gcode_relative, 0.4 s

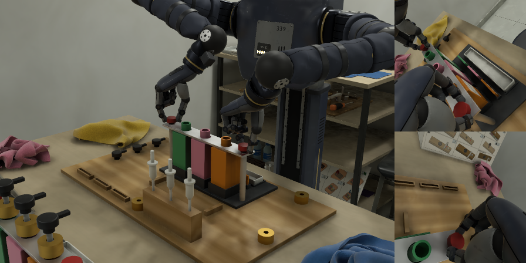R 524 -60 957, 0 0 -100, 66 -75 0, 10, tips 17 29 124, 15 63 126, 6 45 62, -10 43 56, -22 42 51. L 564 190 955, -1 -1 -100, 39 92 -1, 9, tips 16 -30 124, 16 -63 125, 6 -44 63, -10 -43 56, -22 -41 51. Base. Camera 1445 732 1371, -74 -57 -35, -61 79 0

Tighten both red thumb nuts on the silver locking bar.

T1 G91 G1 X0.3 Y0.3 Z0.1 A-0.3 B-0.1 C-12.9 S0.0
T2 G91 G1 X-0.2 Y0.0 Z1.3 A0.0 B0.0 C3.4 S12.1
T2 M100 (thumb) 4.1 36.9 15.9
T2 M100 (index) -5.3 -36.4 17.2
M100 (base) 0.1 0.0 0.0
